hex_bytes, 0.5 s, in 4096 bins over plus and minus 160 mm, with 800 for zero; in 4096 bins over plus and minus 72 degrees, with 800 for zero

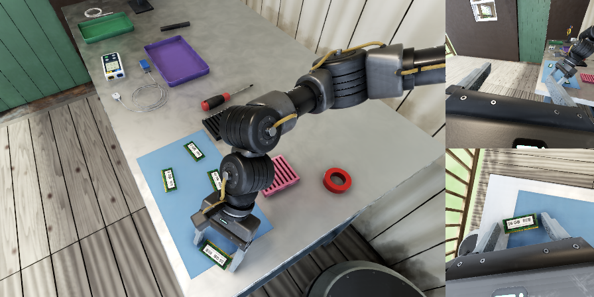R -30 563 147, -30 87 -41, -81 0 59, 83. L 33 349 -165, -76 7 65, 64 26 72, 110. Camera 581, -2 80 59, 100 3 0

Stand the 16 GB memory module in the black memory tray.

8028017FC80080080056D800800800800800800000
